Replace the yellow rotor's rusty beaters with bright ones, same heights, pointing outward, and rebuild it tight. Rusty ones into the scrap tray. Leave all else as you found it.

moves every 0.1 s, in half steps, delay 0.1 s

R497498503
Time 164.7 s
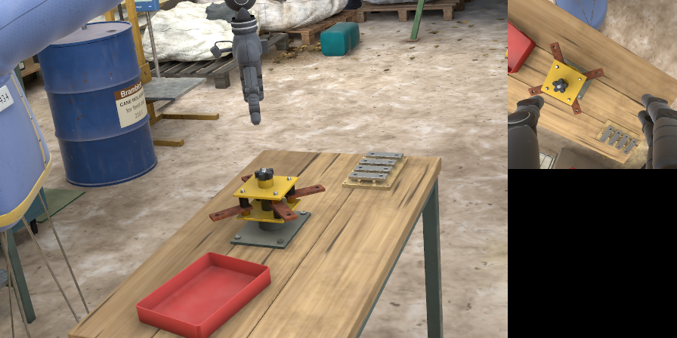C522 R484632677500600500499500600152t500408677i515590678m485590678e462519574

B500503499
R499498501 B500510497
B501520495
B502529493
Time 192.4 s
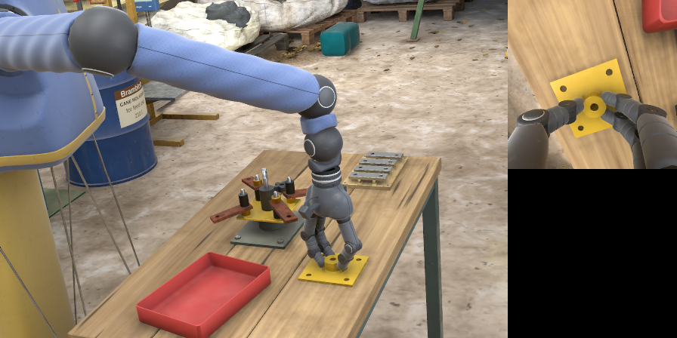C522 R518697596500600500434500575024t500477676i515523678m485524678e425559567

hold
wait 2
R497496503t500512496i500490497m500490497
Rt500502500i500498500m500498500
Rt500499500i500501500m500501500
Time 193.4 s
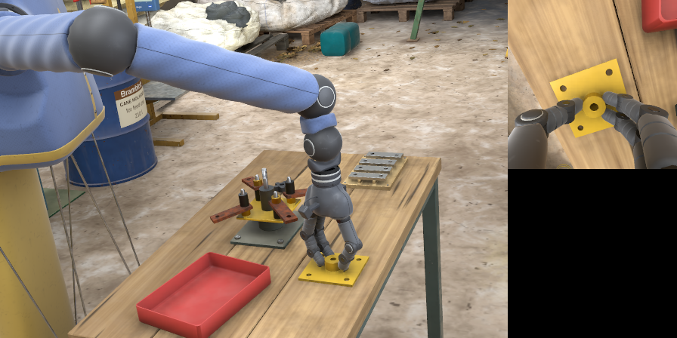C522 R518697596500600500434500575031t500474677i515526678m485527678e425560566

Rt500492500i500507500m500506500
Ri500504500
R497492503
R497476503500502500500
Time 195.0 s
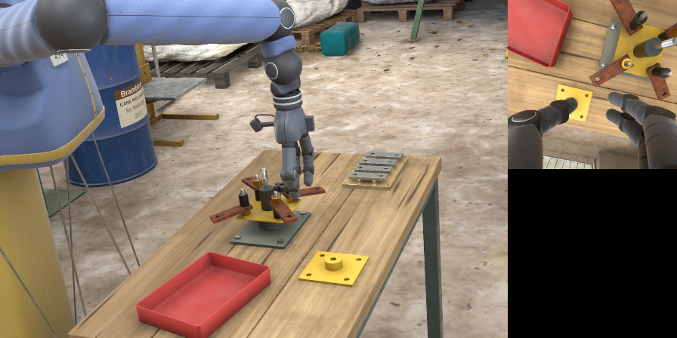C522 R501660621501600500541500591048t500464677i515534678m485534678e415547561

R459488561501576501500
R460498559501576501500
R462508561501578501500e514516506
R470520547501560501500e514506508
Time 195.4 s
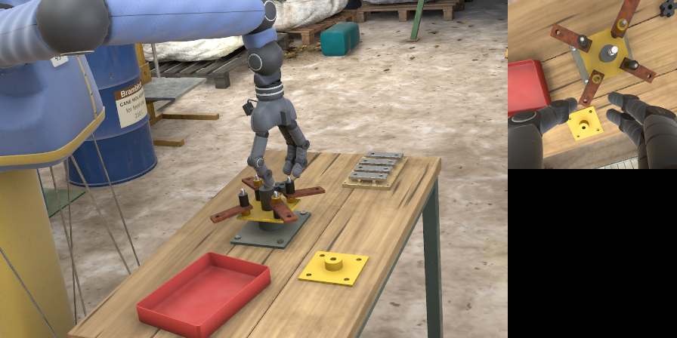C522 R493659634501600500584499554048t500464677i515534678m485534678e416549562

R484530527501530501500e510496507
R493528510e506496506
R499510501500502500500e500500500
Re499502499
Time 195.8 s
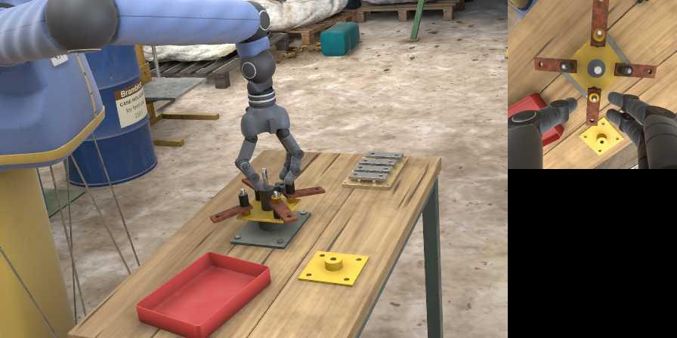C522 R490665639500600500594500535048t500464677i515534678m485534678e418548564

R499496501
Rt500501500
R497504503t500505500i500495500m500492500
R499512501m500491500e501498501
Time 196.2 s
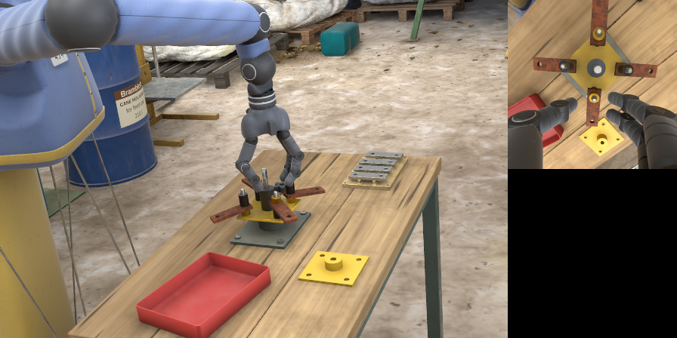C522 R490665638500600500594500534048t500464677i515534678m485534678e418548564

R499522501t500505500m500496500e506486508
R500524503t500505500i500496500m500496500e507492507
R499526504t500505500i500496500e507506504
R497526503i500496500
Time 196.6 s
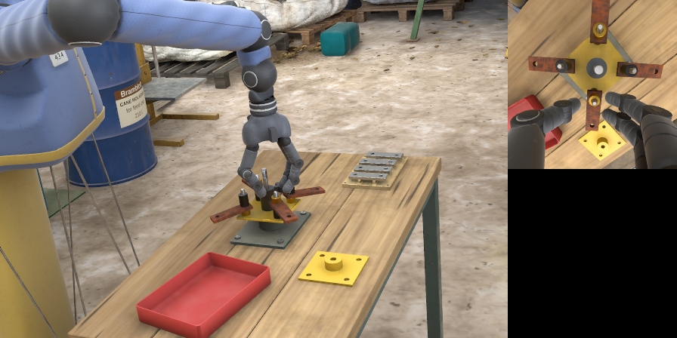C522 R490670638500600500594500534036t500470676i515529678m485528678e420546565

R497518503t500504499m500497500
Rt500501500m500499500
R497498503t500504499i500498499m500498499
Rt500499500i500499500m500501500
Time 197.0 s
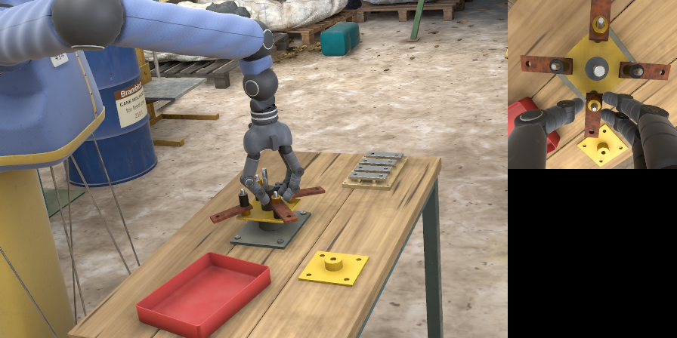C522 R490674638500600500594500535028t500475676i515526678m485524678e421548566

hold
Rm500501501
Rt500504501i500497501m500496501
Rt500511500i500489500m500489500
Rt500511500i500489500m500488500
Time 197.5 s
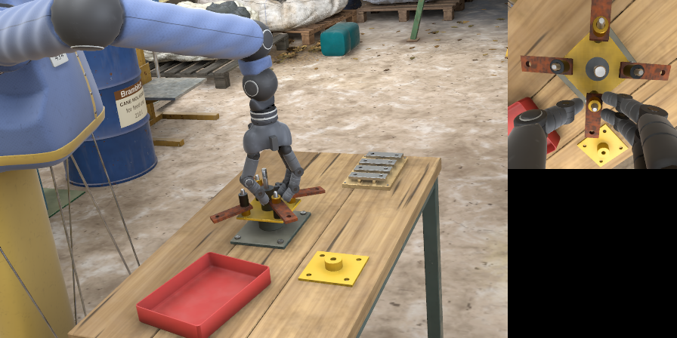C522 R490674638500600500594500535027t500475676i515525678m485525678e420548565

Rt500505498i500495498m500495498
Rt500509495i500490496m500492496
Rt500517491i500485493m500487493
R497494503i500484494m500487495
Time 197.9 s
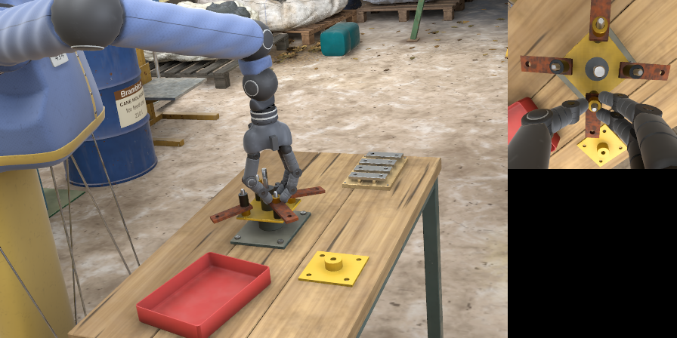C522 R490674639500600500594500535012t500483675i515519678m485516677e420548565

R499478504t500517493i500482493
R499460504
R499442504m500490497
R506436503m500489496
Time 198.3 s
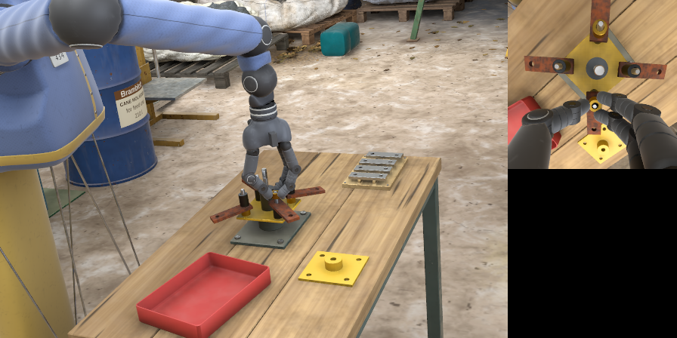C522 R490670638500600500594500534007t500485675i515516677m485514676e419546565

R534444500e506472511
R566466496500500497500t500510496i500490496m500493498e523482523
R592502493501500496500m500494498e538504530
R600538490501500496500
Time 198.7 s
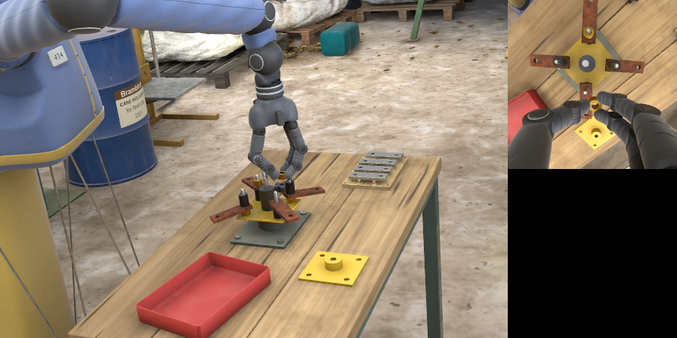C522 R497660638501600501594499535008t500485675i515516677m485514676e421540568

R592568490t500512495i500488496m500492497
R572590493500500494500t500514494i500487495m500490496e548556528
R549606496t500516493i500485494m500489496e540566520
R530608499e531570514
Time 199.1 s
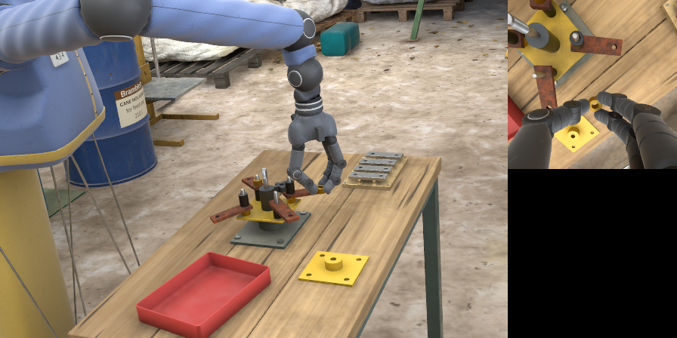C522 R519677636503600502594497534008t500485675i515516677m485514677e434552577

R516594501e523560511
R504574501e513550504
R499548501e506536500
R497528503e504522501
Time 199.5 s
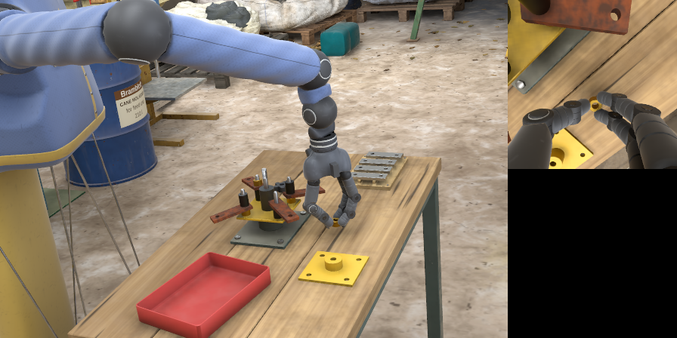C522 R522694636503600502594496534007t500485675i515516677m485514677e438560579

R496512501t500513495i500487495m500491497e503510503
Rt500509496i500490496m500493498e501504501
hold
R499496504t500510496
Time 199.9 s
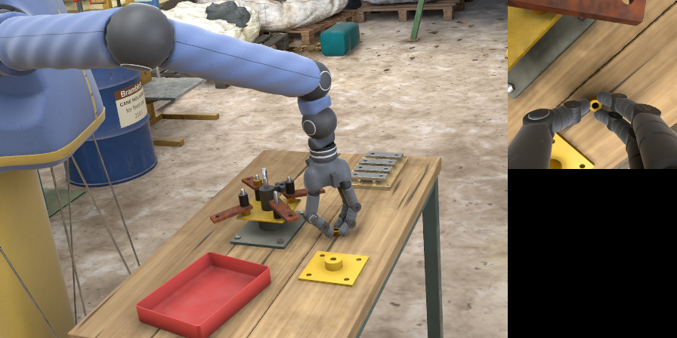C522 R522698636504600502594495534008t500485675i515517677m485514677e438562579

hold
hold
hold
R499496504
hold
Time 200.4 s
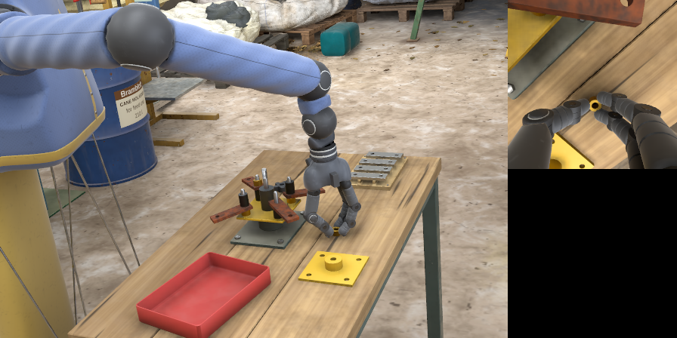C522 R522698636504600502594495534008t500485675i515516677m485514677e438562579

hold
R499496501t500510496m500494497
Rt500505498i500495498m500497499
R499494501t500499500i500501500m500501500
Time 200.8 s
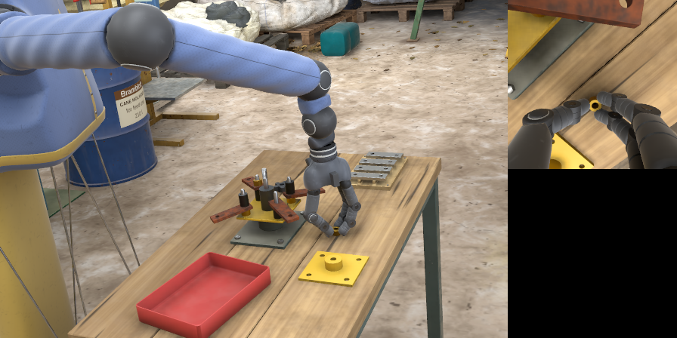C522 R522698636504600502594495534008t500485675i515516677m485514677e438562579

Rt500498500i500502500m500502500
Rt500497500i500503500m500503500
Rt500497500i500503500m500504500
Rt500491500i500509500m500510500
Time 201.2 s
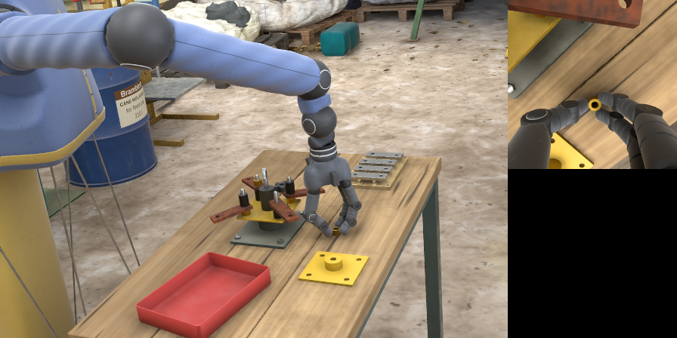C522 R522698636504600502594495534014t500482675i515519678m485516677e438562579

Rt500487501i500511500m500514501
Rt500488501i500510500
hold
hold
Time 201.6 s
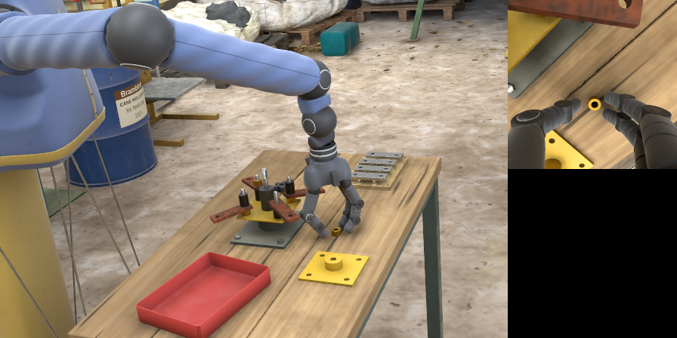C522 R522698636504600502594495534038t500469676i515530678m485529678e438562579

R497486503
R497470503t500499500m500501500
R492442500
R480412497501500501500e475460480
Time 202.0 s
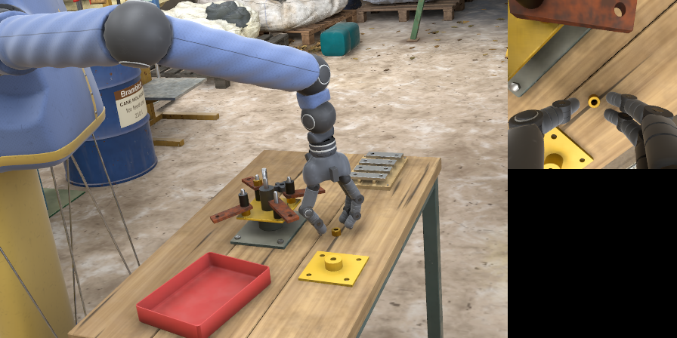C522 R521692636504600502594495535042t500467676i515531678m485531678e436559578

R463396494503500503500e462450470
R442398493506500506500e450448465
R418422489507500507500
R400452485507498510500
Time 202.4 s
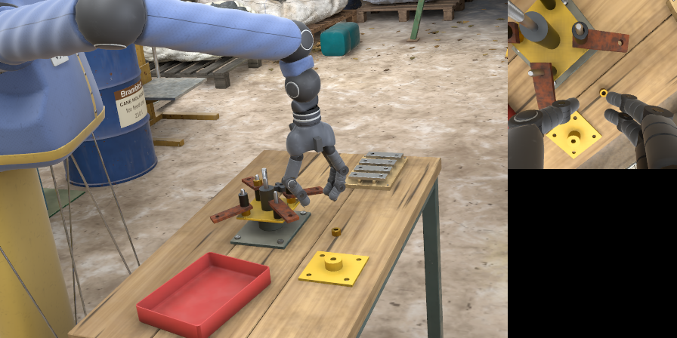C522 R509672634502600505594496534042t500467676i515531678m485531678e425548569

R407490483507498510500
R429528489506500508500e463524466
R458546494504500507500e486528483
R484540501e501522496
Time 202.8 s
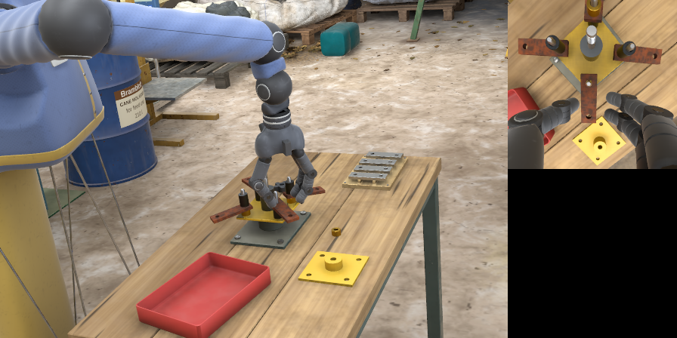C522 R494675631497600510594499535042t500467676i515531678m485531678e416551561

R494524503
R497506503
hold
hold
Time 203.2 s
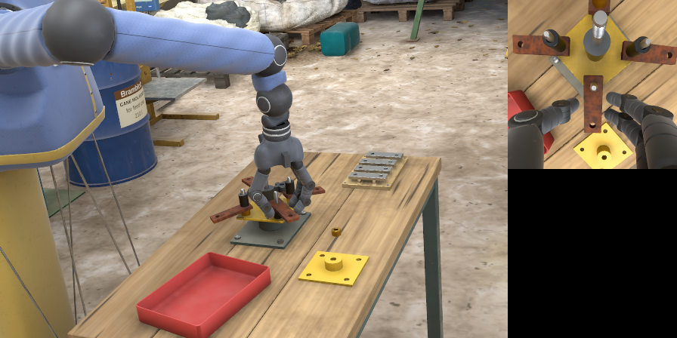C522 R494679631496599510594500535042t500467676i515531678m485531678e416553561

Rm500499500
Rt500509500i500491500m500491500
R500498503t500512500i500489500m500488500
Rt500512500i500488500m500488500
Rt500502499i500499499m500498499
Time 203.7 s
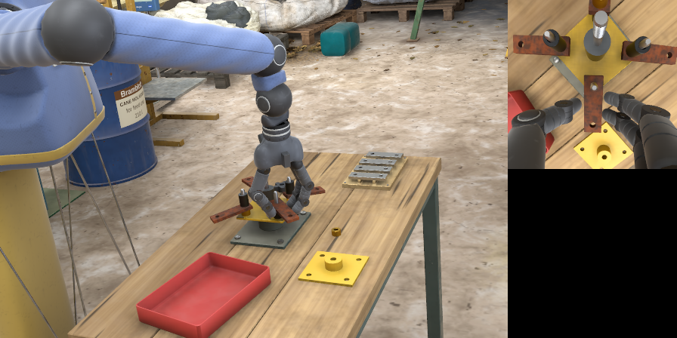C522 R494679631496599510594500535027t500474677i515524678m485524678e416553561

Rt500509496i500495498m500494497
Rt500517492i500489495m500488494
Rt500520492i500486495m500485494
Rt500520492i500485495m500483494
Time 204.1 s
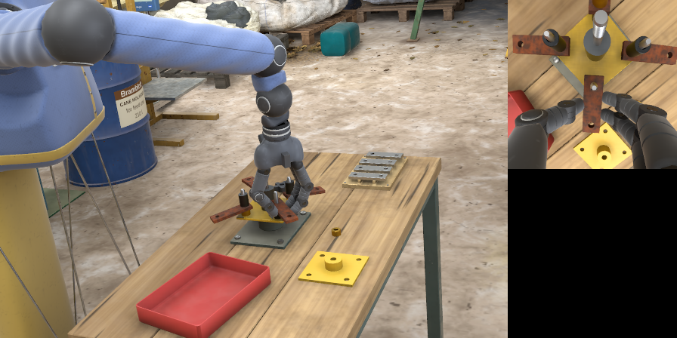C522 R494679631496599510594500535025t500476676i515523677m485523678e416553561

R499492504497500497500
R499486504492500494500i500485495
R497482506487500496500
R499480507484500496500
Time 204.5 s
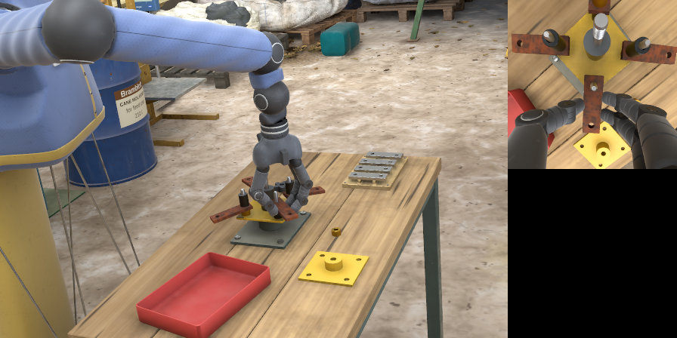C522 R494678631499600506594499535024t500476676i515523677m485523677e417552561

R499468507489500494500
R499448504
R499434501e489470500
R497432503e489462503
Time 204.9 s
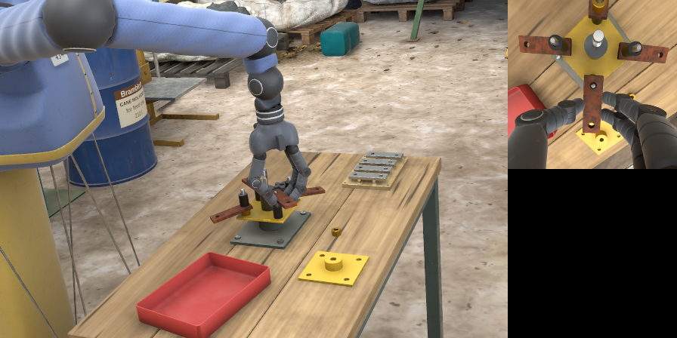C522 R494668631502600500594498535024t500476676i515523677m485523677e417545563

R486436489499496501500e476474490
R466442466500486503500e452484472
R446458443501478501500e431492459
R432478429500472500500e417504451
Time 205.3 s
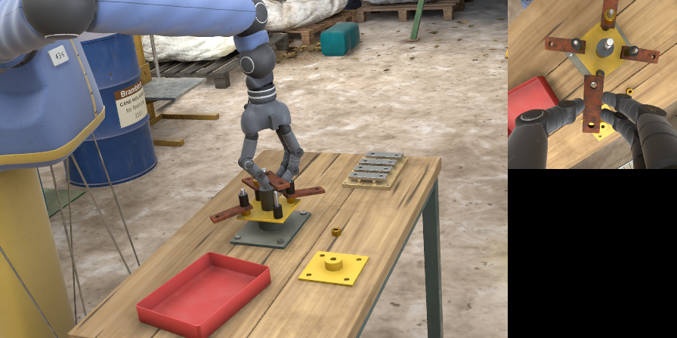C522 R489657626501600500591499542024t500476676i515523677m485523677e411541560

R428494422500470500500e409512449
R428504422500470503500
R429518427500470503500
R431530428499470501500
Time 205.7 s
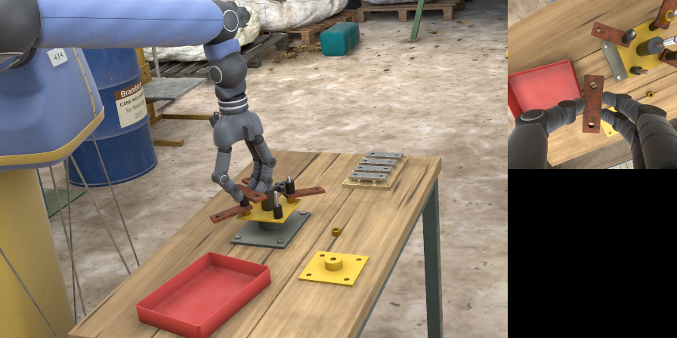C522 R472658606501600501577499564024t500476676i515523677m485523677e386545546

R435544429499470501500e422540465
R438558435499474501500e426540469
R448572448499478501500e446544477
R462584462499484501500e466546483
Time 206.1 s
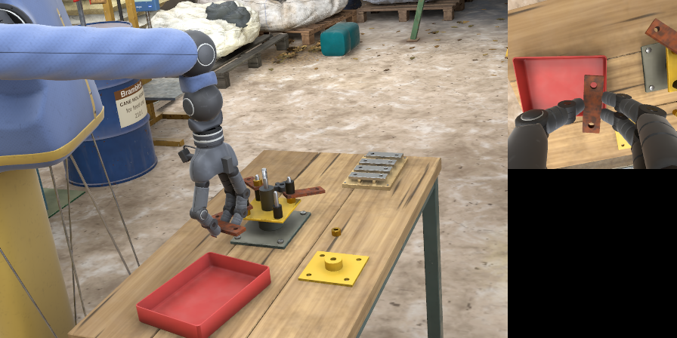C522 R460669593500600501564499576024t500476676i515523677m485523677e373551540

R477574477499490501500e489534492
R489552492499496499500e497520497
R496526501
R497506503
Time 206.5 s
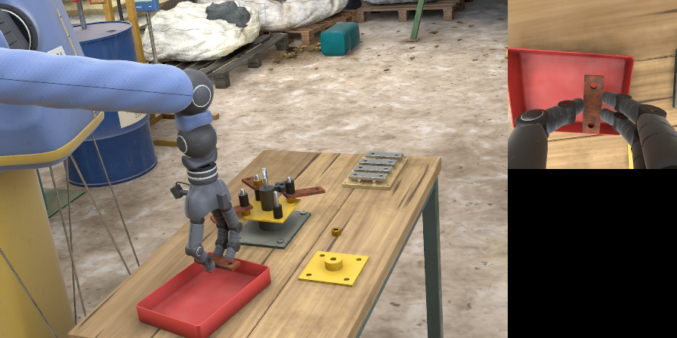C522 R456684588500600500559500581024t500476676i515523677m485523677e369558538

hold
R499496501
hold
R500504503
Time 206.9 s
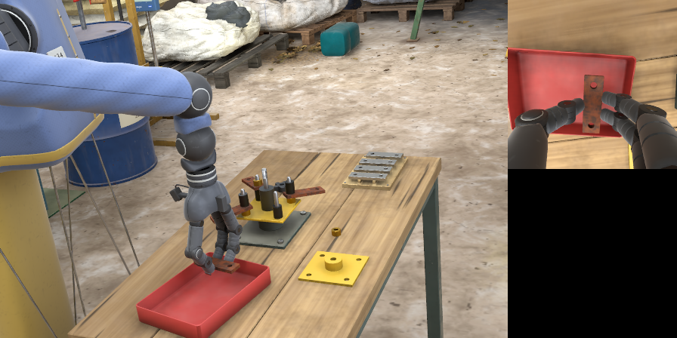C522 R456685588500600500559500580024t500476676i515523677m485523677e369558538

R501516501
R501532501e507534499
R499546501e506542497
R496544501e504532499
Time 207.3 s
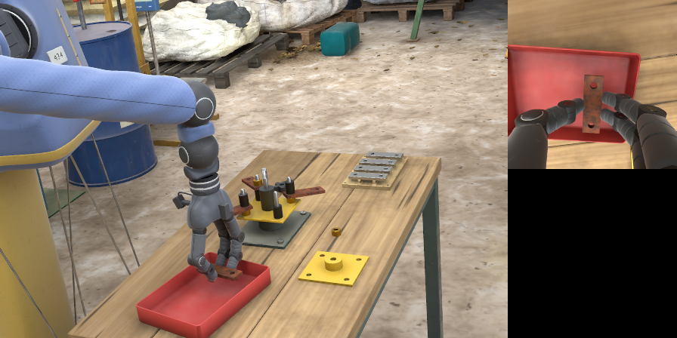C522 R457693588500600500559500580024t500476676i515523677m485523677e371564538

R499528501e501524499
R499514504e503516500
Re499508499
R499496501
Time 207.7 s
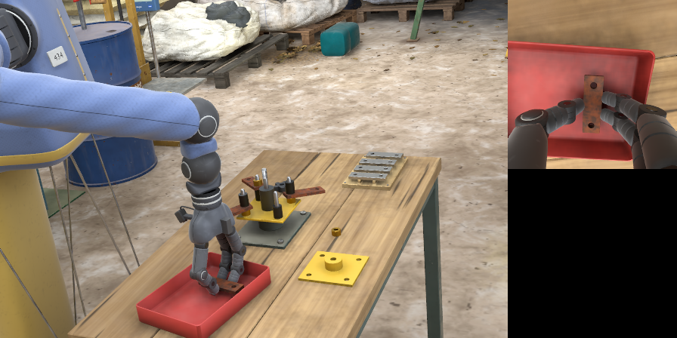C522 R457697588500600500559500580024t500476676i515523677m485523677e372566538

hold
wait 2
Rt500513496i500489497m500488497
R499494504t500504499i500497499m500497499
Rt500499500i500501500m500501500
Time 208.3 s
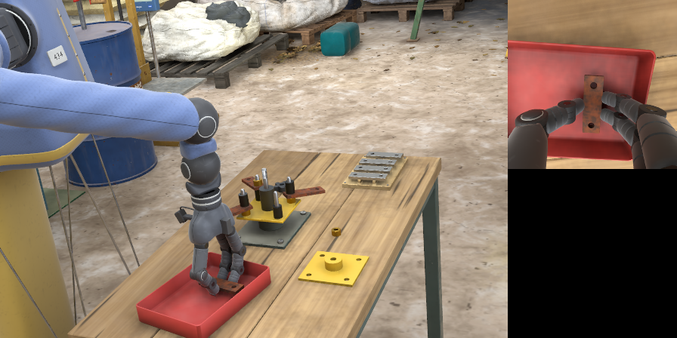C522 R457697588500600500559500580025t500476676i515523678m485523678e371567538

R499494501t500498500i500502500m500502500
Rt500497500i500503500m500503500
hold
R500494503
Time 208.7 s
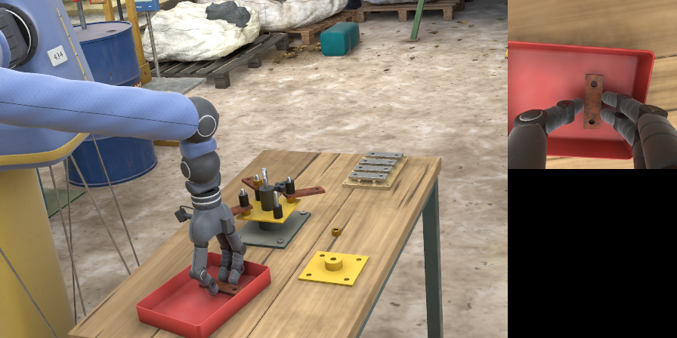C522 R457697588500600500559500580030t500473676i515526678m485526678e371567538

R500478506t500498500i500502500
R504456510m500501500
R520428528500498500500
R535410552
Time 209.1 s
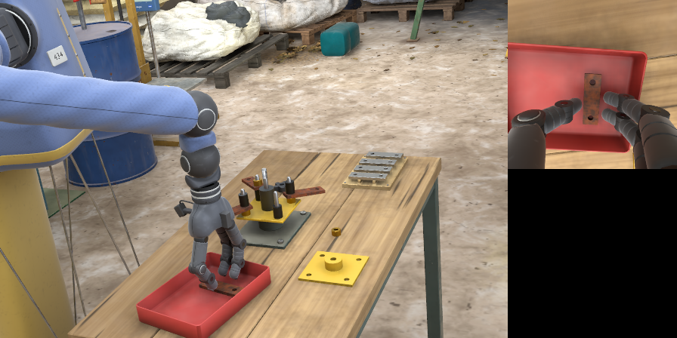C522 R458691589501600500559499581034t500471676i515528678m485527678e372564538

R552412572499498501500e566454524
R562426585499496501500e589452535
R571438593e599460542
R572448597501496501500e603468549
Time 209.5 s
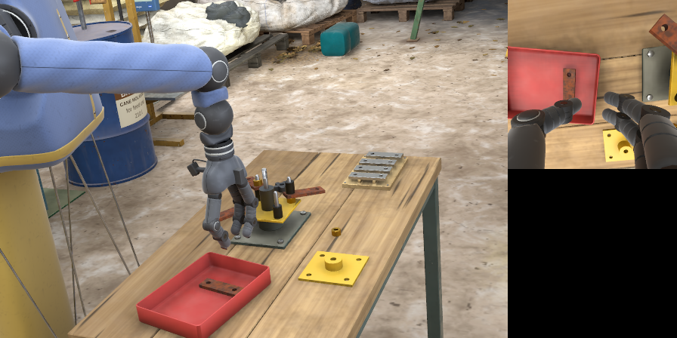C522 R470673605501600500557500582035t500471676i515528678m485528678e390554546

R572456600501496501500e602472554
R574462602500496500500e600470561
R576468602500496500500e599476565
R576472605501496499500e596482571
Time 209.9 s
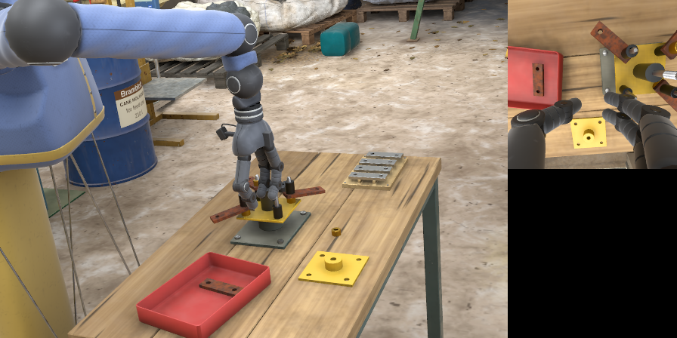C522 R486665627500600500555500584035t500471676i515528678m485528678e413547560

R576476605501496499500e593486573
R578480603500496497500e591490579
R576484605501496499500e586496581
R576488605500496500500e586498589
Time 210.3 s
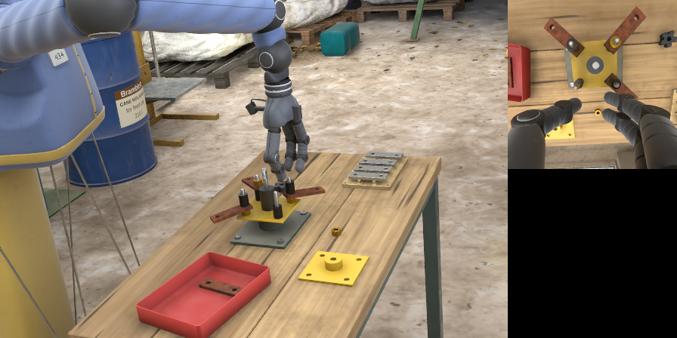C522 R503661650500600500552500585035t500471676i515528678m485528678e433544578

R578490603499496499500e584498595
R578492606500494497500e575506592
R576494605e571508596
R576498605501496499500e569512603
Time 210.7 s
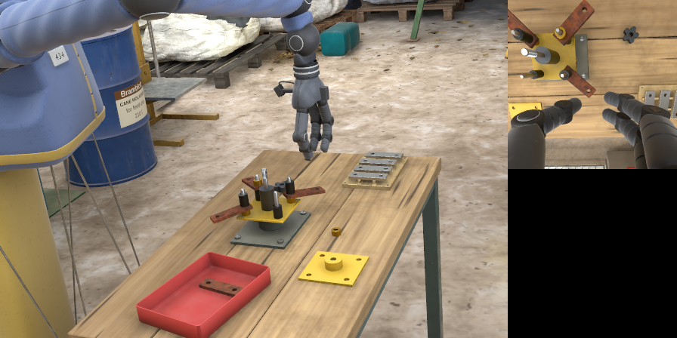C522 R520659673499600500549500587035t500471676i515528678m485528678e451543600

R576502605500496497500e565514607
R576504605500496497500e561516614
R576508605500496497500e557520619
R578512603500496497500e552524626
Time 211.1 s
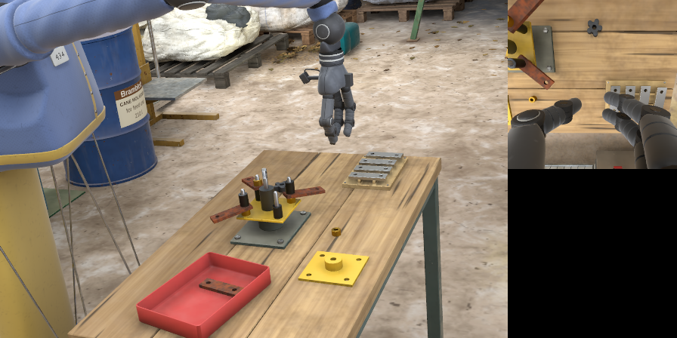C522 R538660696499600500547500588035t500471676i515528678m485528678e464545626

R576516602500496497500
R576520602500496497500
R574528599500496497500
R569538595500496497500
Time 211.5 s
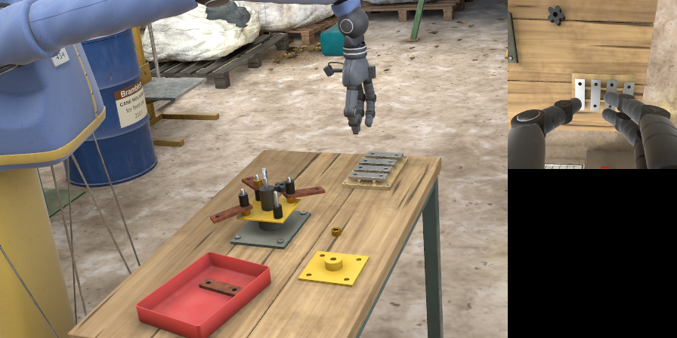C522 R554665718499600500544500590035t500471676i515528678m485528678e472553656

R561556583500496497500e519560643
R552570569e510572637
R533564541499498496500
R511550514
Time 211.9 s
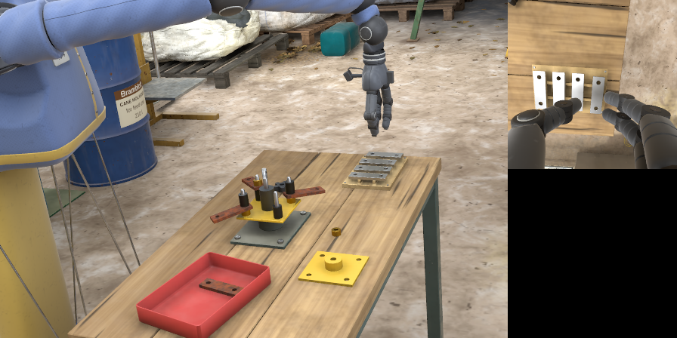C522 R566676734498600501542500591035t500471676i515528678m485528678e475562679

R500526497
hold
R497498497
hold
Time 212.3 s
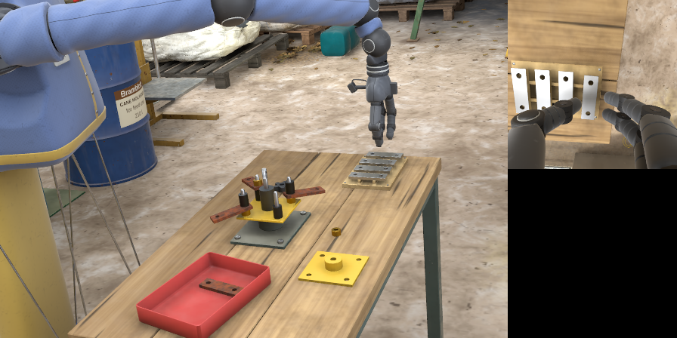C522 R568683736500600500542500591035t500471676i515528678m485528678e475568683

hold
hold
R496498499
R494498497
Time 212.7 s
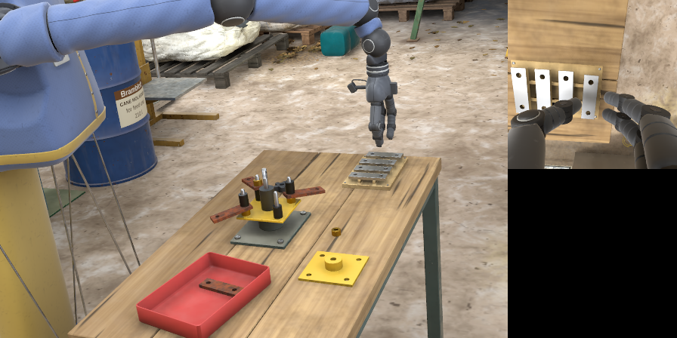C522 R568683736500600500542500591035t500471676i515528678m485528678e475568682

R496498499
hold
hold
R500512500
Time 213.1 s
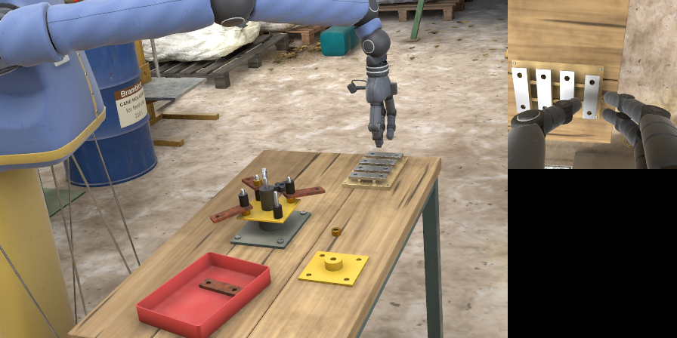C522 R568683735500600500542500591035t500471676i515528678m485528678e475568682

R501528499
R499540499
R500542500
R499536504
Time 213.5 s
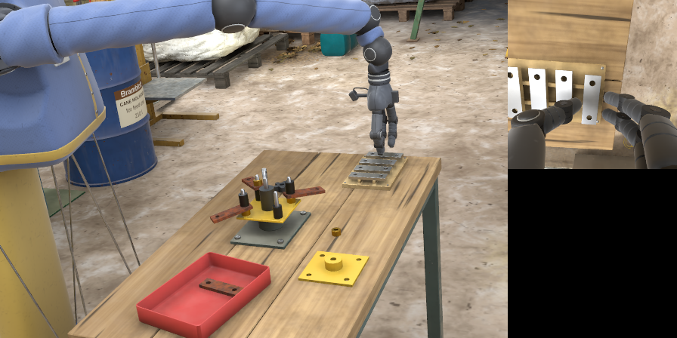C522 R568692735500600500542500591035t500471676i515528678m485528678e475574684

R500524508
R497512508
hold
R499496501t500500501
